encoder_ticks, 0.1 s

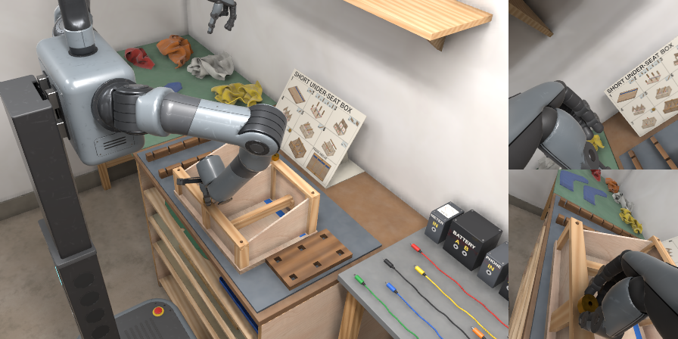R joints 77 66 -139 124 -42 -22 111, 308 -103 147, -1 0 -100, 47 88 0, 18, tips 17 28 123, 25 66 125, 6 61 124, -14 43 57. L joints 121 89 -117 97 -83 51 -149, 601 277 509, 0 0 -100, -100 -2 0, 54, tips 17 13 122, 24 -58 126, 6 -57 124, -12 -33 68. Torso joints 884. Base. Camera -204 -1165 1196, 42 66 -62, 84 -54 1
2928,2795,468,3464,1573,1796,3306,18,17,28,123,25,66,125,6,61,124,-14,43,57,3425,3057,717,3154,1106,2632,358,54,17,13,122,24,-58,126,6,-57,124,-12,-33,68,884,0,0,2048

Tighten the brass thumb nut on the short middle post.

2825,2809,518,3530,1706,1594,3251,4,20,47,118,24,55,122,6,54,121,-13,43,57,3425,3057,718,3154,1106,2633,359,54,17,13,122,24,-57,126,6,-58,124,-13,-34,68,884,0,0,2048
